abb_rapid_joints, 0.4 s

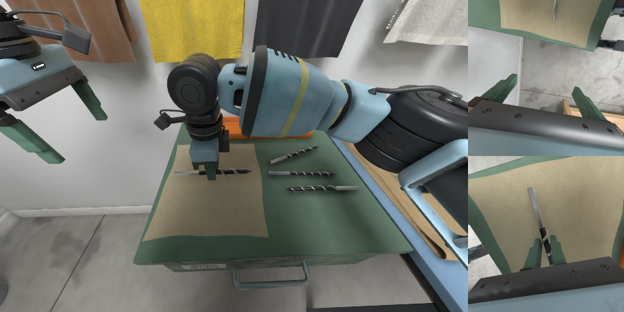R joints 132 4 -83 87 95 -97 -8, 486 54 855, 0 0 -100, 100 4 0, 18. L joints 153 54 -87 107 112 -108 -34, 470 278 986, 2 0 -100, -100 0 -2, 110. Torso joints 251. Base. Head 0 45. Camera 242 0 1153, 71 0 -71, 0 -100 0
T_ROB_R: MoveAbsJ [131.9,4.0,-83.5,87.0,95.1,-97.3,-8.5], vmax, fine, tool0;
T_ROB_R: g_MoveTo 18.2;
T_ROB_L: MoveAbsJ [152.6,54.2,-86.8,106.8,112.0,-107.7,-33.7], vmax, fine, tool0;
T_ROB_L: g_MoveTo 110.0;
Set_torso [251.1];
Set_base [0.0,0.0,0.0];
Set_head [-0.1,45.0];

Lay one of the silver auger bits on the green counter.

T_ROB_R: MoveAbsJ [129.7,2.2,-84.9,84.9,92.8,-95.5,-9.2], vmax, fine, tool0;
T_ROB_R: g_MoveTo 0.0;
Set_head [-0.2,44.9];
